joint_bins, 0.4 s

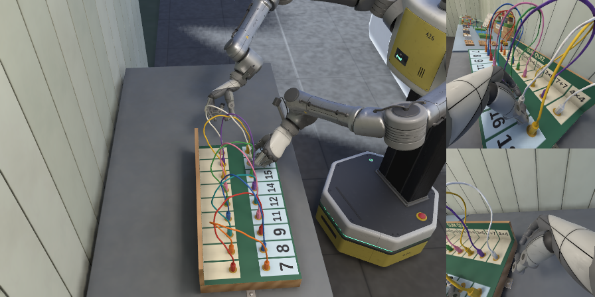R joints 87 50 -98 76 -122 19 -68, 806 -108 110, 24 66 -71, 94 -34 0, 11, tips 16 31 122, 18 70 123, 7 47 80, -11 43 72. L joints 81 36 -85 87 -150 76 -23, 769 61 74, 60 -37 -71, -53 -85 0, 10, tips 17 -33 122, 18 -70 123, 7 -47 78, -11 -44 71. Torso joints 644. Base. Camera 1202 904 1056, -26 -66 -71, -93 37 0

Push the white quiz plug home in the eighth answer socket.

128 128 128 128 128 128 128 26 128 128 128 128 128 128 128 128 128 128 128 128 128 128 128 128 128 128 128 7 129 124 128 129 133 129 128 129 130 128 128 128 128 128 128 128
